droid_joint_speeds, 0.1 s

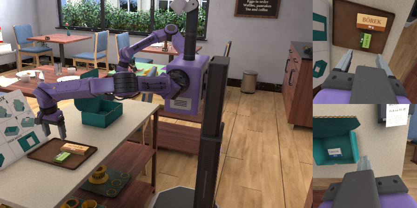R joints 136 37 40 106 -47 -64 65, 533 -179 184, 21 8 -98, 4 -100 -7, 0. L joints 127 65 37 71 -31 -93 -69, 524 509 146, 0 -17 -98, -100 2 -1, 72. Torso joints 716. Base. Camera -204 1408 722, 27 -89 -36, -95 -30 3

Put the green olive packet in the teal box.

[0.00, 0.00, 0.00, 0.00, 0.00, 0.00, 0.00, 0.95, -0.06, -0.01, 0.00, -0.02, -0.01, 0.06, -0.04, 0.23, 0.000, 0.000, 0.000, 0.00]
